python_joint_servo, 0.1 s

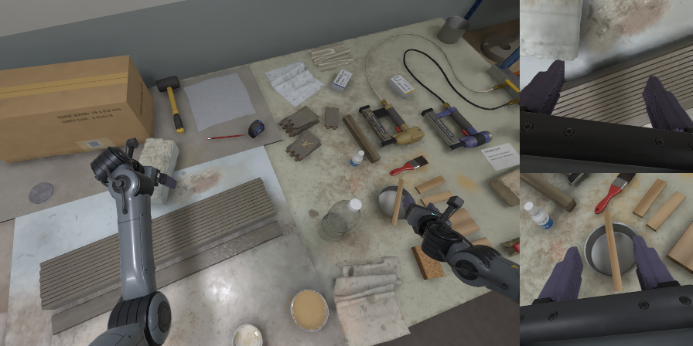R joints 41 74 -94 99 12 -42 -79, 485 -496 190, 70 -29 -65, -39 -92 0, 61. L joints 19 -3 14 85 32 -94 131, 548 326 207, 19 -13 -97, -8 -99 12, 94. Torso joints 638. Base. Head 0 64. Camera 222 0 950, 44 0 -90, 0 -100 0
right.servo_j([0.720, 1.283, -1.634, 1.729, 0.205, -0.739, -1.377])
right.gripper.move(0.061)
left.servo_j([0.330, -0.060, 0.247, 1.484, 0.558, -1.642, 2.290])
left.gripper.move(0.094)
torso.move(0.638)
base.move(0.000, 0.000, 0.000)
head.move(0.000, 1.116)

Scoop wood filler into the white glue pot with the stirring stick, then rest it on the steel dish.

finish()
